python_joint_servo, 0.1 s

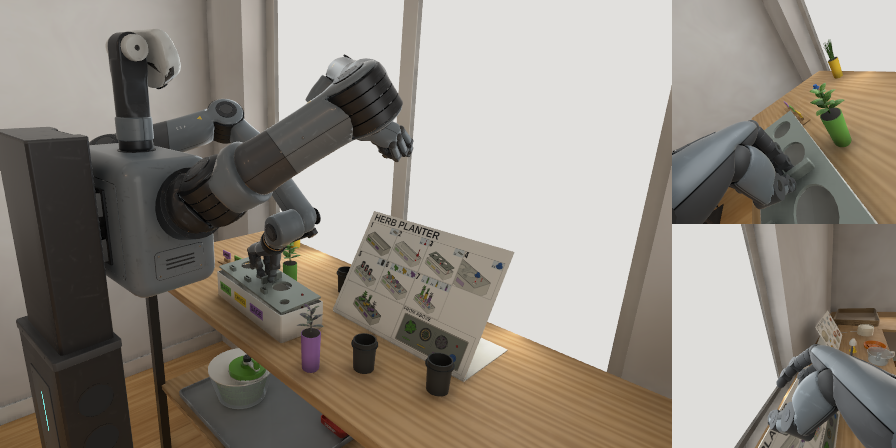R joints 128 82 -99 112 -110 93 -34, 572 -233 451, 70 10 -71, 14 -99 0, 18, tips 17 22 124, 26 70 125, 6 44 75, -13 40 66. L joints 110 19 -113 98 -82 94 -3, 391 35 108, 12 13 -98, -13 -98 -14, 2, tips 17 -34 123, 24 -52 125, 6 -53 124, -14 -43 56. Torso joints 657. Camera -349 -885 616, 71 65 -29, 68 -73 3
right.servo_j([2.227, 1.429, -1.727, 1.958, -1.918, 1.622, -0.591])
right.gripper.move(0.018)
right.move_thumb(0.017, 0.022, 0.124)
right.move_index(0.026, 0.070, 0.125)
right.move_middle(0.006, 0.044, 0.075)
right.move_ring(-0.013, 0.040, 0.066)
left.servo_j([1.925, 0.323, -1.965, 1.718, -1.428, 1.635, -0.057])
left.gripper.move(0.002)
left.move_thumb(0.017, -0.034, 0.123)
left.move_index(0.024, -0.052, 0.125)
left.move_middle(0.006, -0.053, 0.124)
left.move_ring(-0.014, -0.043, 0.056)
torso.move(0.657)

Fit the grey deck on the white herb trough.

right.servo_j([2.227, 1.430, -1.727, 1.959, -1.917, 1.622, -0.591])
right.move_thumb(0.017, 0.023, 0.124)
right.move_index(0.026, 0.071, 0.125)
right.move_middle(0.006, 0.044, 0.074)
left.servo_j([1.919, 0.317, -1.967, 1.712, -1.432, 1.633, -0.056])
left.gripper.move(0.000)
left.move_thumb(0.023, -0.068, 0.106)
left.move_index(0.022, -0.028, 0.113)
left.move_middle(0.006, -0.038, 0.115)
left.move_ring(-0.013, -0.043, 0.056)
